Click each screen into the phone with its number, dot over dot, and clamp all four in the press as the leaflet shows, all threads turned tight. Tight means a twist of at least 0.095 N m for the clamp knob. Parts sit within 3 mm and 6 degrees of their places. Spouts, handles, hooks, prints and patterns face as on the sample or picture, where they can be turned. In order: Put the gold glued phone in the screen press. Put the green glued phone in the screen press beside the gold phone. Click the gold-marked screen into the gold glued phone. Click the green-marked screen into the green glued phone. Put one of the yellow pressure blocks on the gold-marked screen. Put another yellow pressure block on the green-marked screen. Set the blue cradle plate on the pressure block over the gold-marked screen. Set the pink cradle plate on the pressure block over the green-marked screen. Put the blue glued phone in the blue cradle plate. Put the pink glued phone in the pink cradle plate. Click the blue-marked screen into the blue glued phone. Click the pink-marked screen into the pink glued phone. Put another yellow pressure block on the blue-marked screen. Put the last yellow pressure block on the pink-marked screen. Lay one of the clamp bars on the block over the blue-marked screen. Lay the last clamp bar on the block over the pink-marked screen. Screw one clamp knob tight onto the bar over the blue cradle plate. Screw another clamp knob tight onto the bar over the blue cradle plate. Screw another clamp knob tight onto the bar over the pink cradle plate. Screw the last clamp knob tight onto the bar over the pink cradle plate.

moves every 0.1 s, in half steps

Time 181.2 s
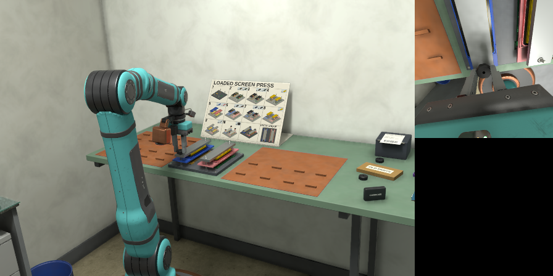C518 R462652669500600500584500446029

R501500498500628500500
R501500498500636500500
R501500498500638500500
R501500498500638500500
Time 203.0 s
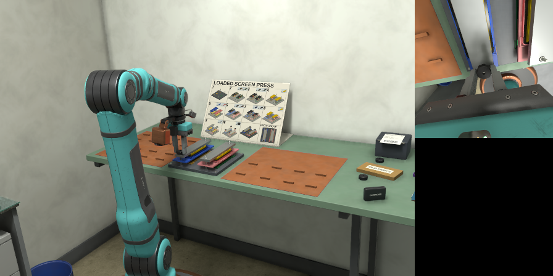C518 R462653670500600500580500440031

R499498497500634500500
R499498497500638500500
R499498497500638500500
R499498497500638500500
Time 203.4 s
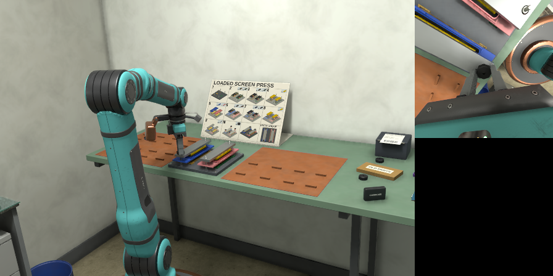C518 R462653669500600500510500401031

R499498497500636500500
R499498497500636500500
R499498497500636500500
R498498499500636500500
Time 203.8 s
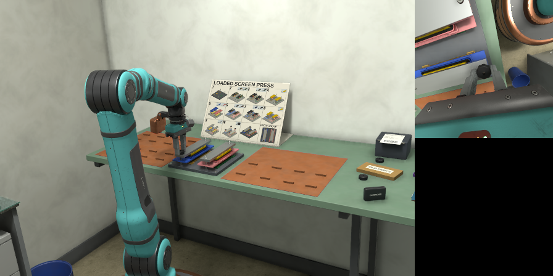C518 R462653669500600500433500426031

R500498500500636500500
R500498500500636500500
R500498500500636500500
R500498500501636498500
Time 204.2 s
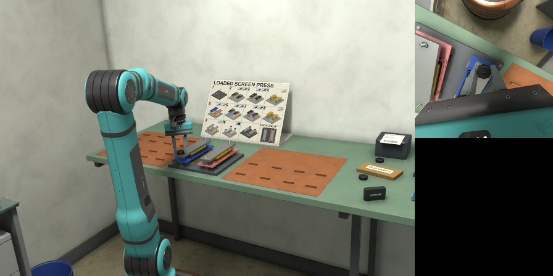C518 R462653669500600499400500499031

R500498500501636498500
R500498500501636498500
R500498500501638498500
R501498498501638498500
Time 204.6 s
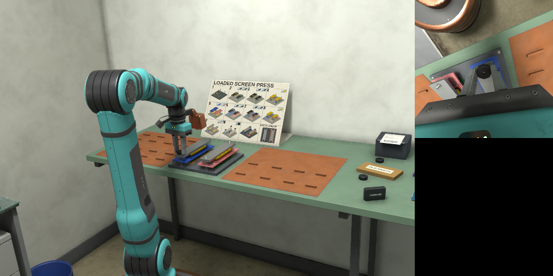C518 R462653669499600500432500574031

R501498498501636498500
R501498498501636498500
R501498498500636500500
R501498498500636500500
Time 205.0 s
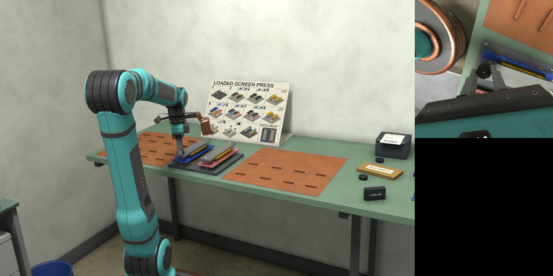C518 R462653669500600500509500600031

R501498498500636500500
R501498498498636499500
R501498498498636499500
R501498498500636500500
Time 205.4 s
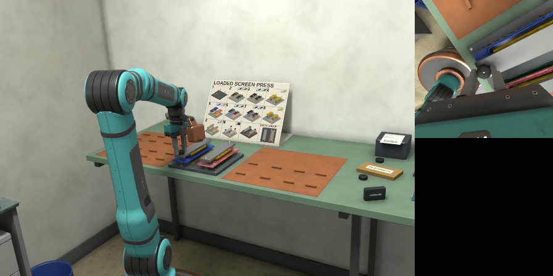C518 R462653670500600500580500560031

R501498498500632500500
R501498498500606500500
R501498498500572500500
R501498498500536500500
